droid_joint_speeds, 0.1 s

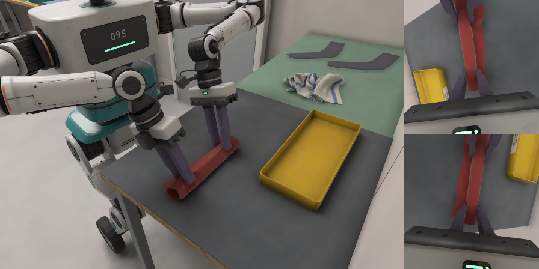R joints 101 37 -101 109 -99 67 -22, 509 -93 39, 34 18 -92, 93 8 35, 29. L joints 98 31 -97 110 75 -75 -3, 495 60 38, 37 -12 -92, -93 -9 -36, 28. Torso joints 291. Base. Camera 863 -361 514, -57 54 -62, 70 71 -3

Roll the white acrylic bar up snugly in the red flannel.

[-0.17, 0.21, -0.40, 0.96, -2.16, -0.09, 1.35, 1.00, -0.12, -0.08, -0.48, 0.84, -1.81, -0.34, 1.16, 1.00, 0.006, 0.000, 0.000, 0.00]
